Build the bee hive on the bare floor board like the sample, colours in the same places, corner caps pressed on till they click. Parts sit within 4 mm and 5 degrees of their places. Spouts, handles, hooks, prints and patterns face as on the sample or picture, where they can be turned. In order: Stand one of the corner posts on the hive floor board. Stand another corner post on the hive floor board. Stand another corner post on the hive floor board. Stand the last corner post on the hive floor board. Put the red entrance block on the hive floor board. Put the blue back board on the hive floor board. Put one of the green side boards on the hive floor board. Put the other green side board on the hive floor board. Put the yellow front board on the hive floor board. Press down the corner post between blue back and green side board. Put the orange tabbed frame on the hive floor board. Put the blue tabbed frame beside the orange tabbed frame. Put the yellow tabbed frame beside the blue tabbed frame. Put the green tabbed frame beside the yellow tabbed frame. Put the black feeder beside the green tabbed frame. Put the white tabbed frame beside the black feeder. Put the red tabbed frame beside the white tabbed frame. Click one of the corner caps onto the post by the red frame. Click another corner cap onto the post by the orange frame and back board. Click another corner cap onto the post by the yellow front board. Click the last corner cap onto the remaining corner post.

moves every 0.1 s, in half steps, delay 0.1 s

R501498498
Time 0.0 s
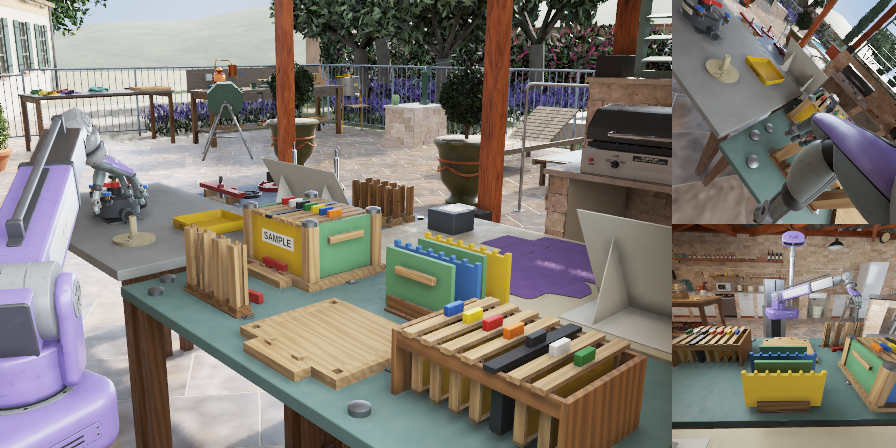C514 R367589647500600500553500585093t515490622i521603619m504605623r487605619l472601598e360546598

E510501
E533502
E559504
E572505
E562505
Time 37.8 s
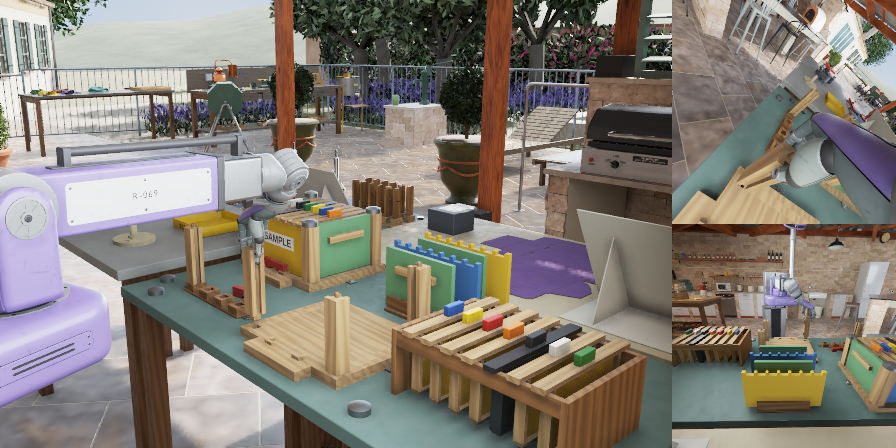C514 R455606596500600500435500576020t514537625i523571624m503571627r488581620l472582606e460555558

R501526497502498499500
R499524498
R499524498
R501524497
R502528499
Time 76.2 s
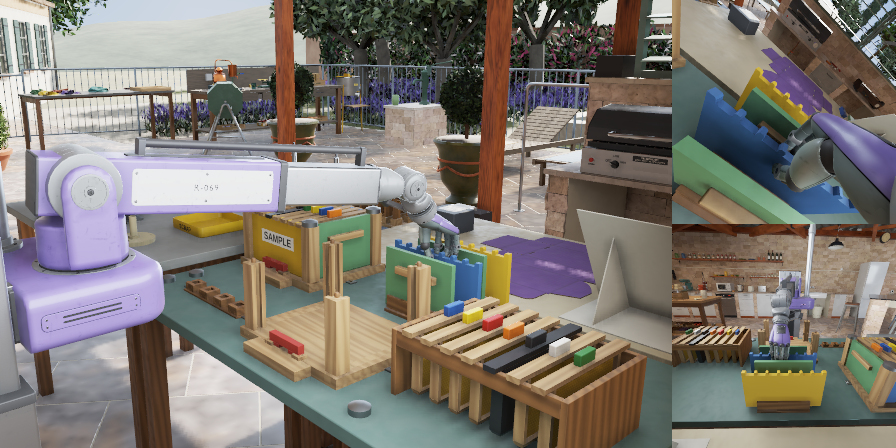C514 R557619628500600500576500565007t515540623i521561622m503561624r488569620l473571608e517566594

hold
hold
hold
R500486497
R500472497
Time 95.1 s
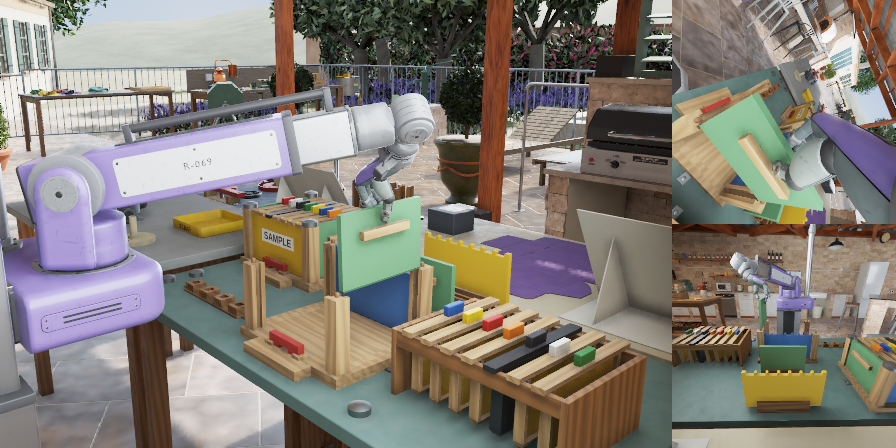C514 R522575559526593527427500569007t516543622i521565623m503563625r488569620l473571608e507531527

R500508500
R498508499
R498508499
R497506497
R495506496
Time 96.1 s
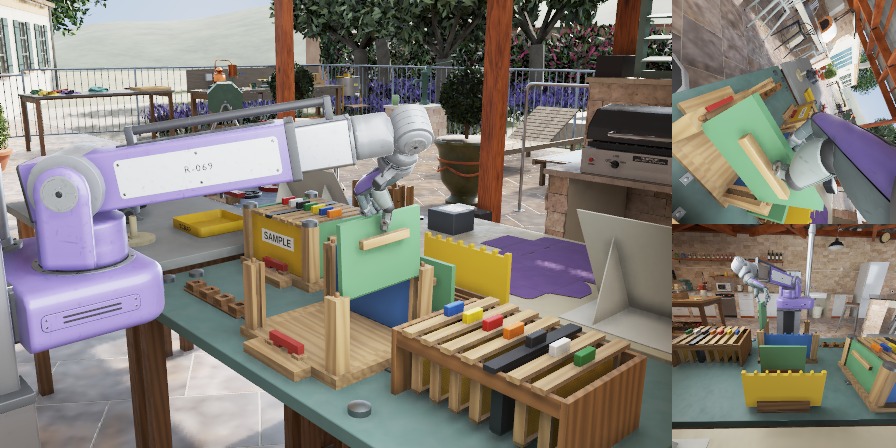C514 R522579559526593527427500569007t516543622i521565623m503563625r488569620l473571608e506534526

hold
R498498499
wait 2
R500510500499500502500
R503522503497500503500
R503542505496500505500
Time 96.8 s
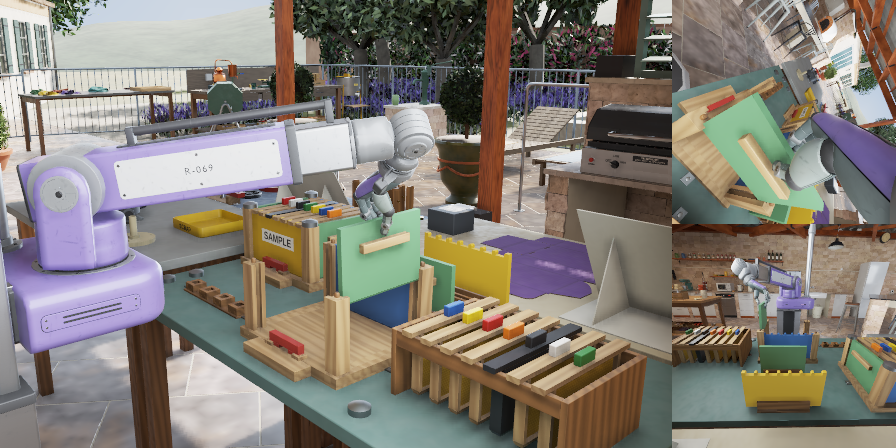C514 R522581559525593526427500569007t516543622i521565623m503563625r488569620l473571608e507536527

R503556505497498503500
R502568504
R500576500
R498576499
R497574497500498500500
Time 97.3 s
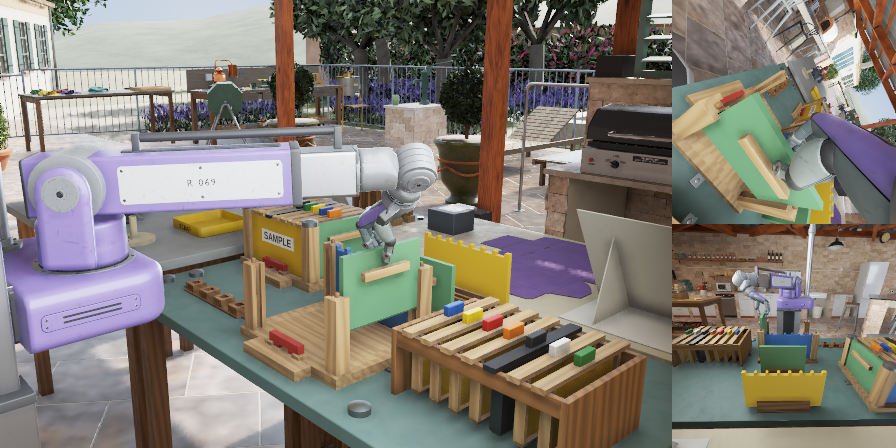C514 R523597560523594525427500568007t516543622i521565623m503563625r488569620l473571608e509547528

R497562500
R497550500
R497536500
R498530499
R498522499
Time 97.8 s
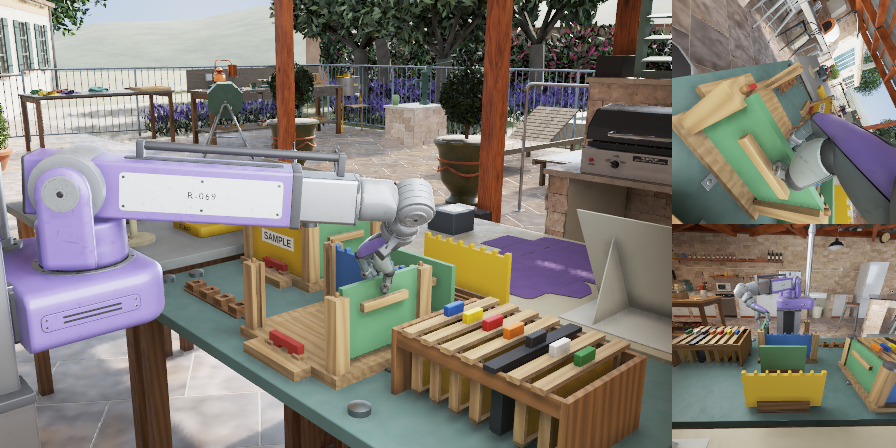C514 R522611560523594525426500567007t516543622i521565623m503563625r488569620l473571608e509560528

R498518499
R498510499
hold
hold
Rt499483502i500505500m500507500
Rt502483501m500506499
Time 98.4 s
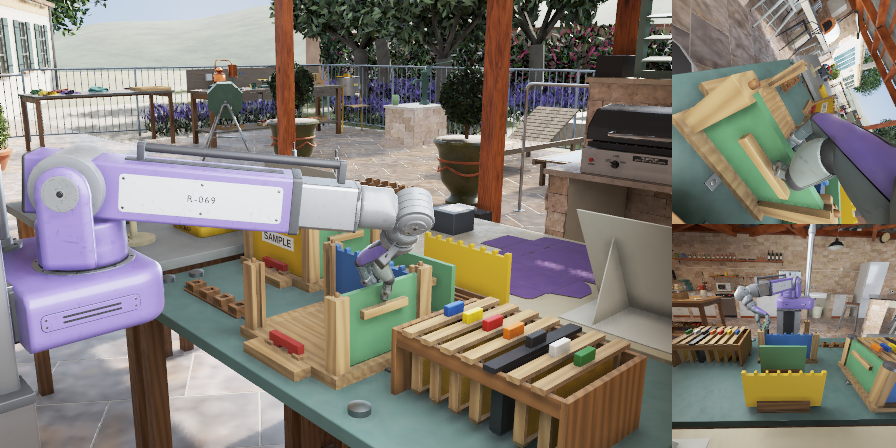C514 R522614560523594525426500567007t516542622i521566623m503563625r488569620l473571608e509563528

Rt503481501i500505500
Rt500484500i500502500
Rt498495500i500499500
Rt497502499
Rt498505499m501500499
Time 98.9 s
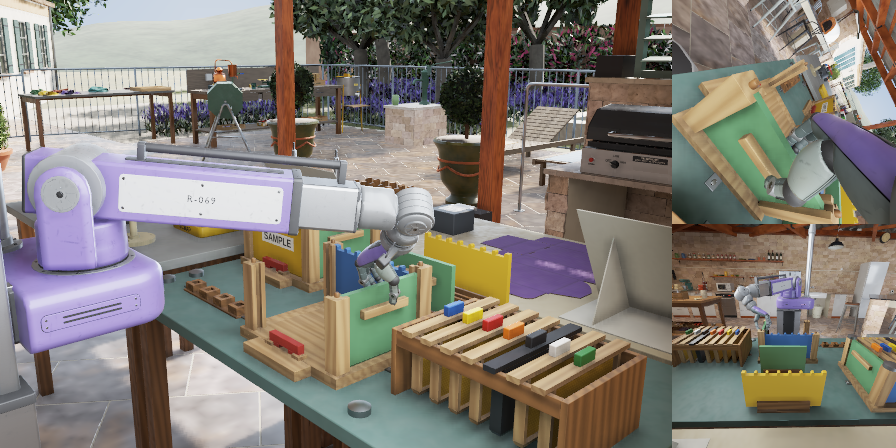C514 R522614560523594525426500567034t516521623i521570623m503569624r488569620l473571608e509563528

Rt499504499
hold
hold
R500488500t500501500
R500472500
R500444500
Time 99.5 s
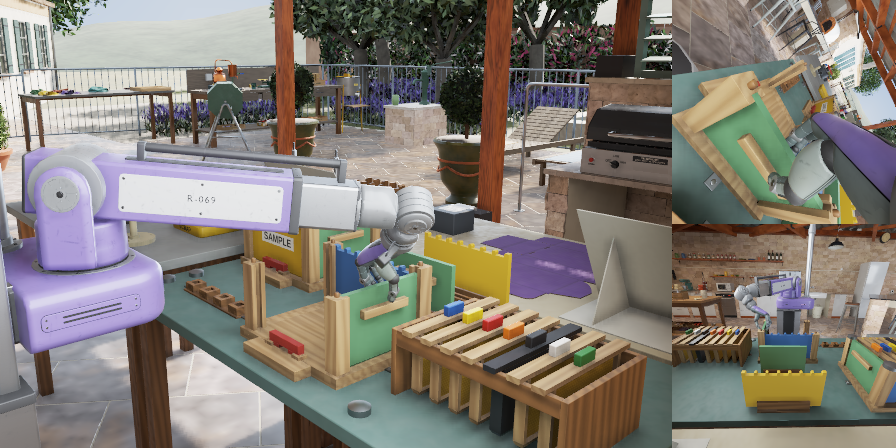C514 R522613560523594525426500567028t515526622i521569623m504569623r488569620l473571608e509563528

R502422504499502502500
R513412522497512503500
R525416542497522503500
R537444561496532505500
R545476570496538505500
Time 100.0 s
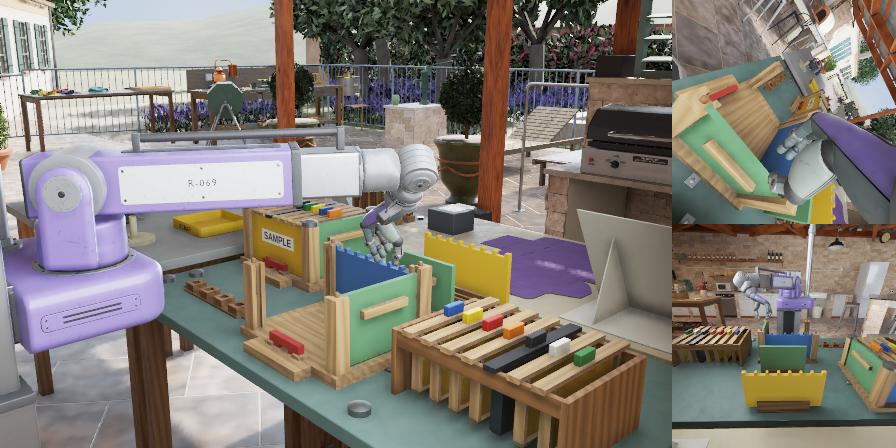C514 R526595565524595521433500574028t515526622i521569623m504569623r488569620l473571608e510548532

R548500576495540506500
R548506576498542506500
R548508576498542506500
R548510576499542507500
R548510576499542507500
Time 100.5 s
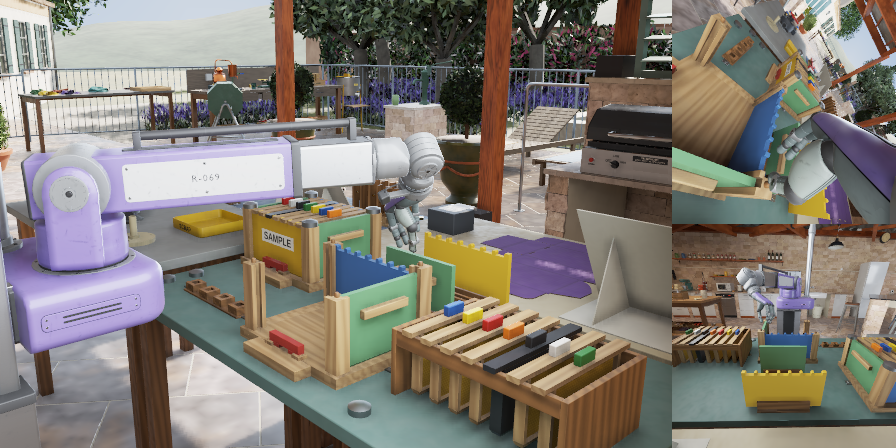C514 R537595583523597509461500592028t515526622i521569623m504569623r488569620l473571608e515546546

R548510576499542507500
R548508576499542507500
R548510576499542507500
R550510577500542506500
R550510577502542507500
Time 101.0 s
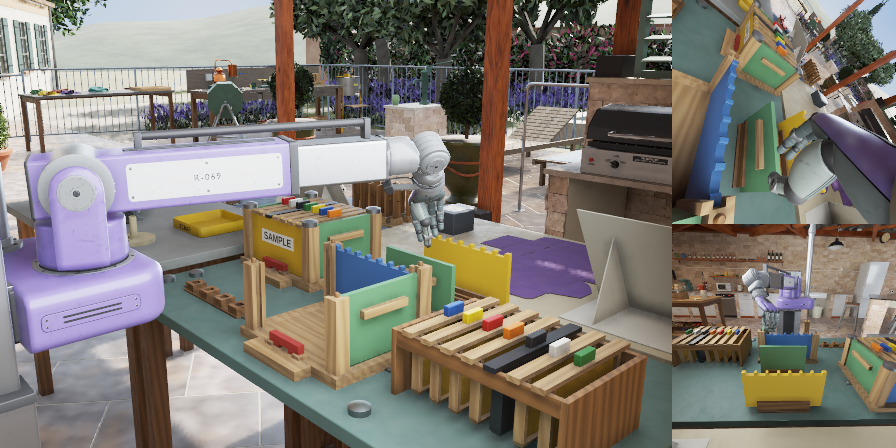C514 R549597601518598500495501600028t515526622i521569623m504569623r488569620l473571608e521547562

R550508574502540507500
R550508574502542507500
R550508574503542505500
R550510574503542505500
R550510574503542505500
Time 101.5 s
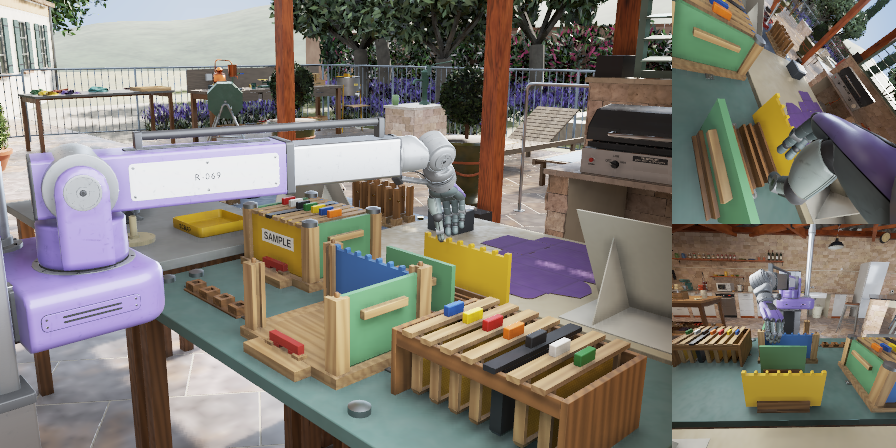C514 R561600619511599497529500596028t515526622i521569623m504569623r488569620l473571608e528549580

R550510574505542507500
R548510573506542505500
R548510570506540505500
R543512566505538504500
R537514555505536504500
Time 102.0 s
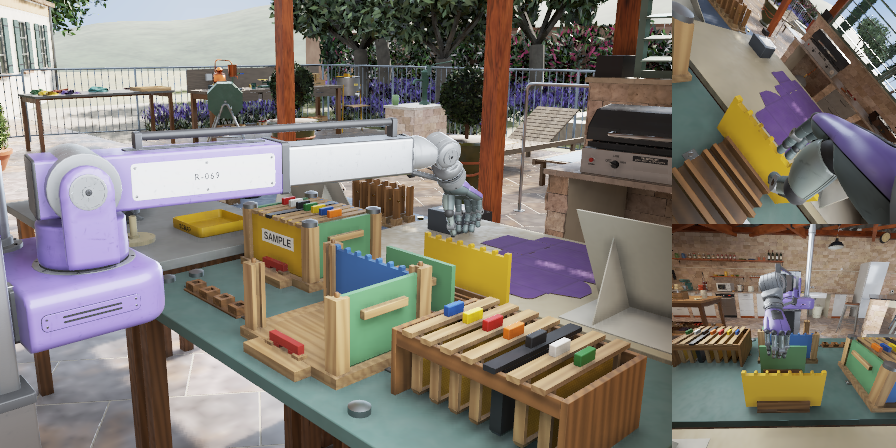C514 R573602637503600498559500580028t515526622i521569623m504569623r488569620l473571608e535551599

R527516542506530502500
R519518527504524501500
R511516515503516500500
R503514505502510501500
R501508498502506501500
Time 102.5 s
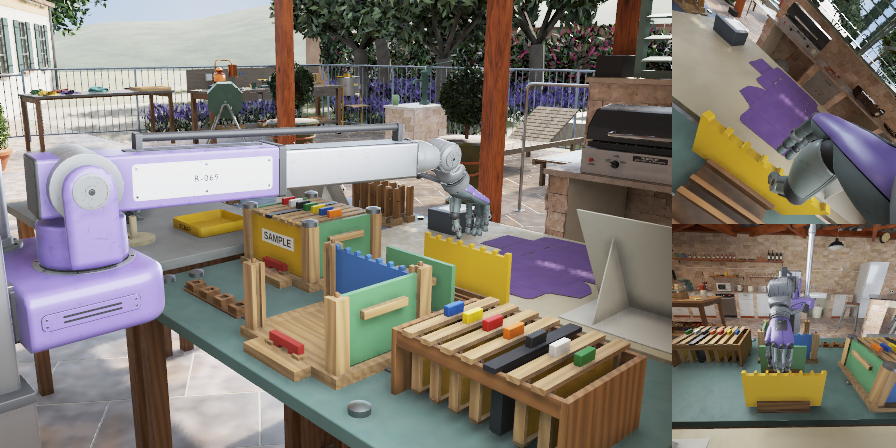C514 R578606646501600500575499566028t515526622i521569623m504569623r488569620l473571608e538555610

R500502497
hold
hold
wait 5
R498506499
R500516500
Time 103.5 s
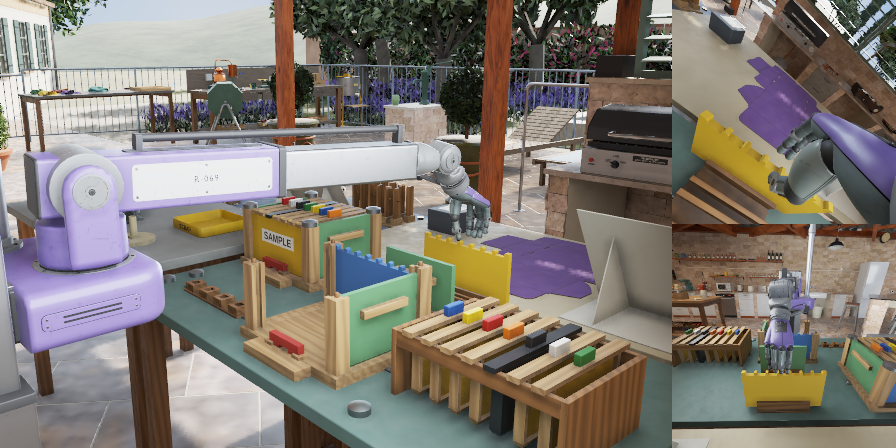C514 R578607646500600500576499565028t515526622i521569623m504569623r488569620l473571608e538556611

R500532500
R501540498500498500500
R500540497
R500534497
R498524499
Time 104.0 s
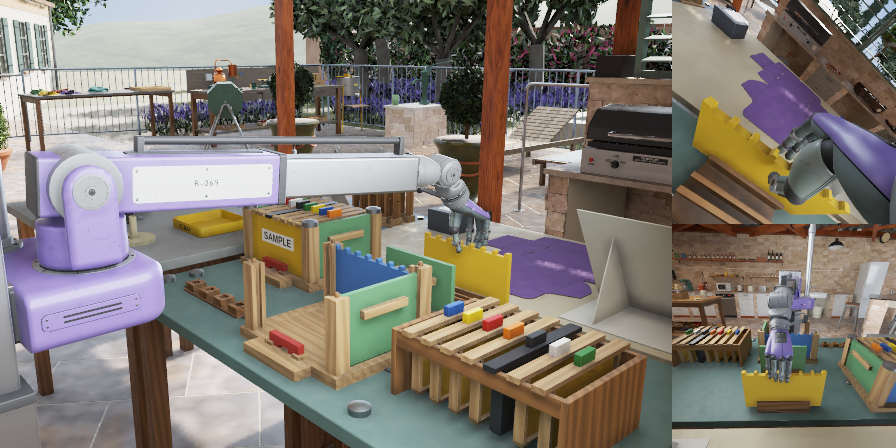C514 R578616646500600500576500566028t515526622i521569623m504569623r488569620l473571608e539563611

R498516499
R498508499
hold
hold
hold
Rt500515500i501495500m500494501
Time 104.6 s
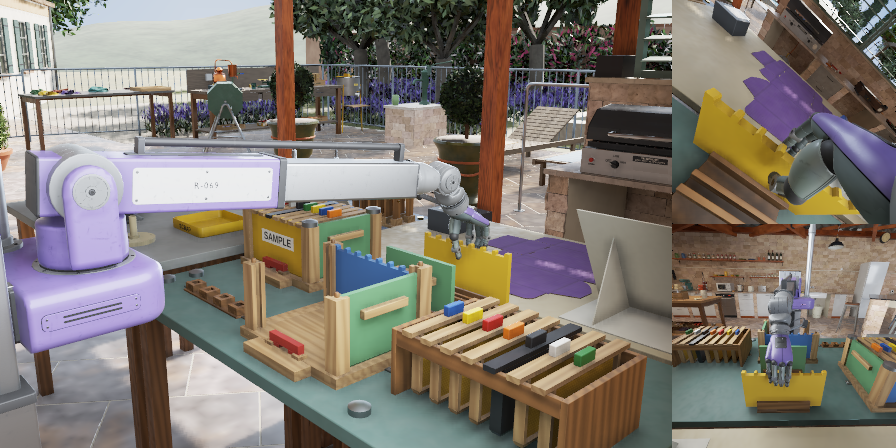C514 R578619646500600500576500565028t515526622i521569623m504569623r488569620l473571608e539567611

Rt500516499
Rt501515498i500493499
Rt501508498i499489498m500492499
Rt501507498i499488497m500492498
Rt502511496i499488497m500492498
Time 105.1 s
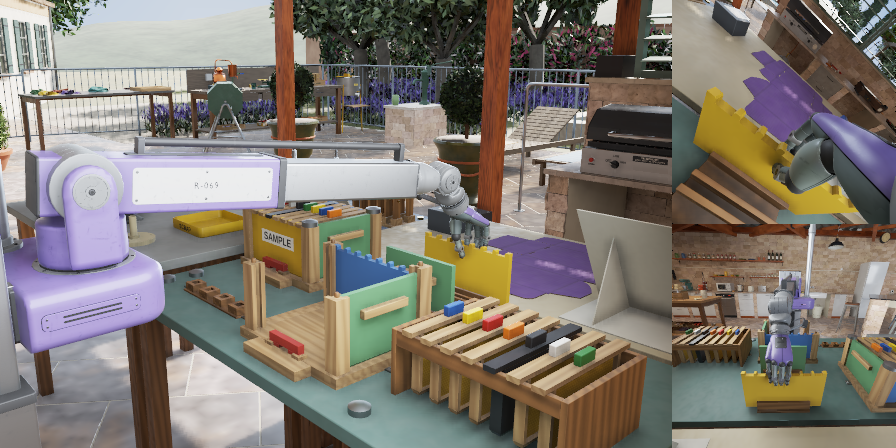C514 R578619646500600500576500565008t515539622i522562623m504562624r488569620l473571608e539567611

Rt502517494i499489497m500491497
Rt503519492m500490496
Rt503522491
Rt503523491
hold
hold
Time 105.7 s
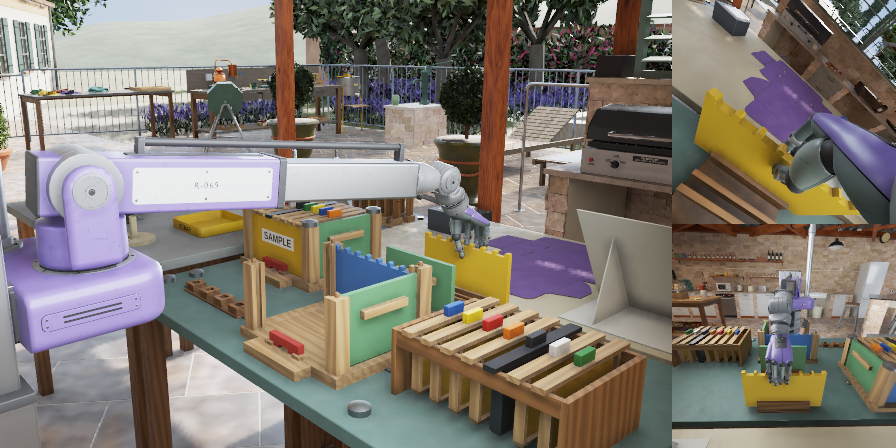C514 R578619646500600500576500566007t515539623i521561622m503561624r488569620l473571608e539566611

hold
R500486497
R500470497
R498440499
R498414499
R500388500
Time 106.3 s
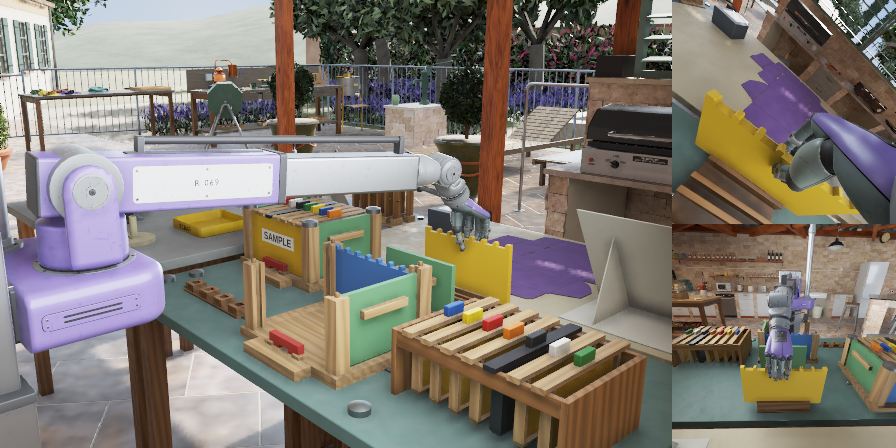C514 R578612646500600500575500566007t515540623i521561623m503561624r488569620l473571608e539562611

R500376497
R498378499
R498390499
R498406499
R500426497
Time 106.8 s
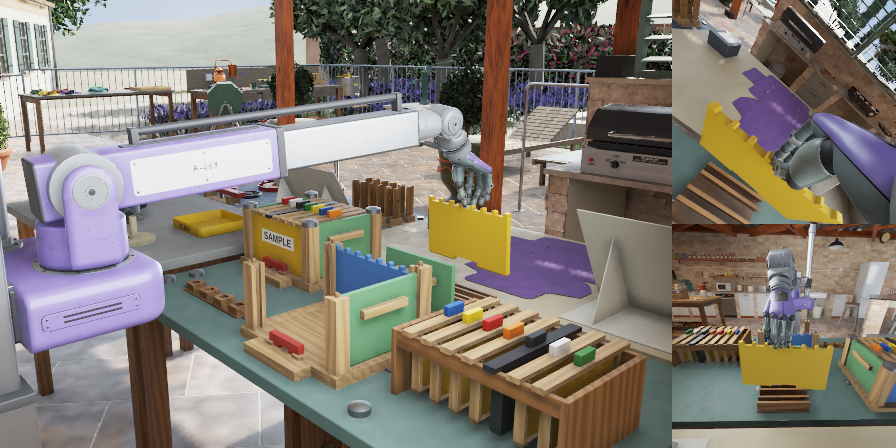C514 R578585646500600500576499565000t516549620i521558622m503555622r488569620l473571608e538539611

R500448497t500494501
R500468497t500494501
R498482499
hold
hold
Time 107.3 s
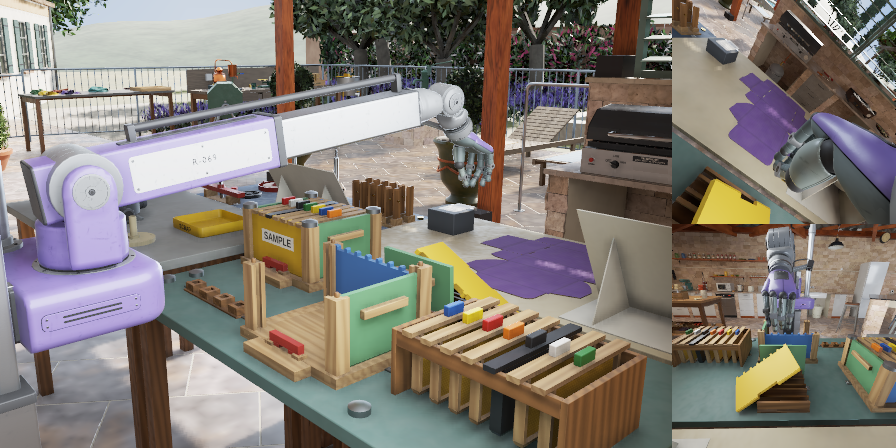C514 R578576646500600500576500565000t516543621i521554621m504551620r488569620l473571608e539528611

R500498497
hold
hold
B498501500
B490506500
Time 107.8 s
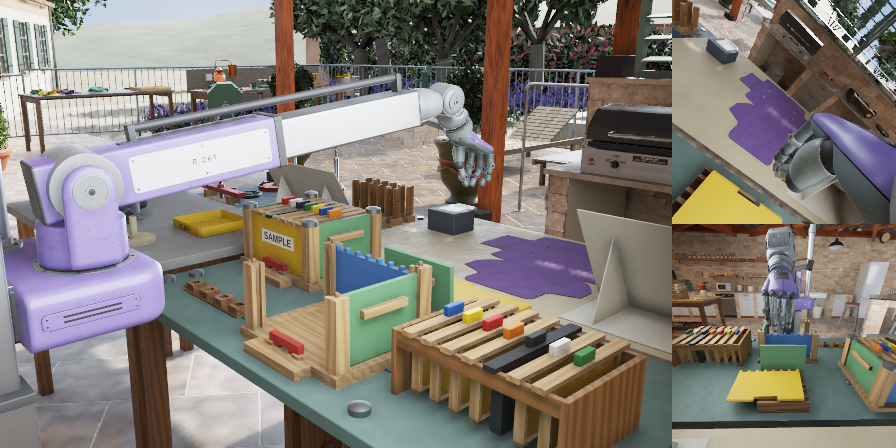C514 R578576646500600500576500565000t516543621i521554621m504551620r488569620l473571608e539528611

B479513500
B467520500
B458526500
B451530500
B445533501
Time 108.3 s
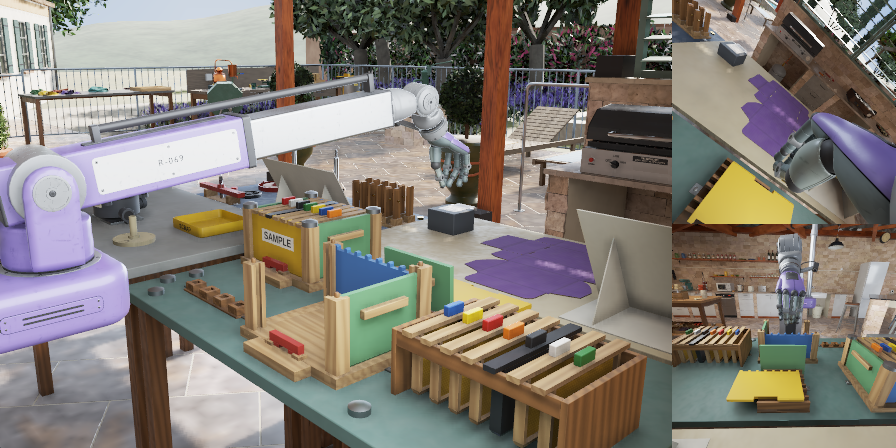C514 R561575643500600500576500565000t516543621i521554621m504551620r488569620l473571608e524528608

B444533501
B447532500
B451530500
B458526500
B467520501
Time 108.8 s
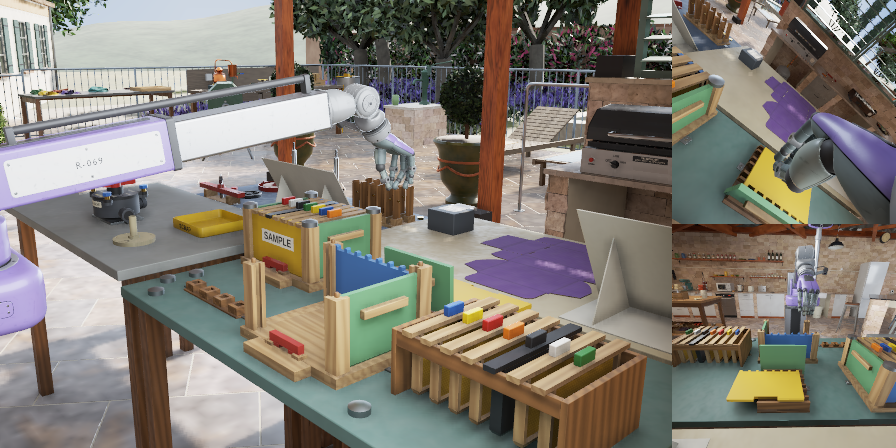C514 R529575638500600500575500566000t516542621i521554621m504551620r488569620l473571608e492528603

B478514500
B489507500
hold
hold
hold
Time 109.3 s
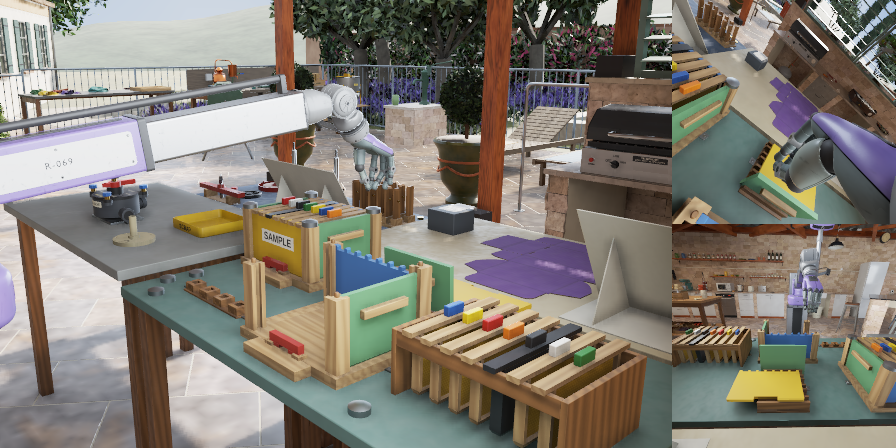C514 R520576637500600500575499566000t516542621i521554621m504551620r488569620l473571608e481528602

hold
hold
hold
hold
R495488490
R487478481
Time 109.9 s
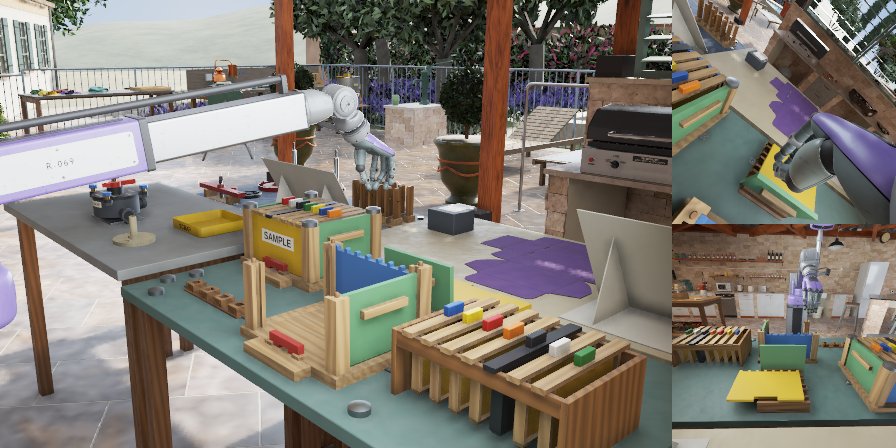C514 R520576637500600500575500566000t516542621i521554621m504551620r488569620l473571608e481528602

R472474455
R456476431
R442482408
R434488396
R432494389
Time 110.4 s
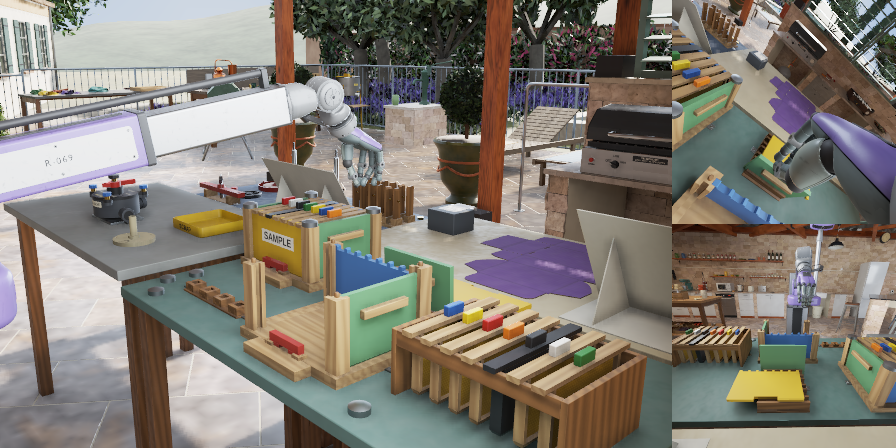C514 R511571623501600501576499566000t516542621i521554621m504551620r488569620l473571608e473525591

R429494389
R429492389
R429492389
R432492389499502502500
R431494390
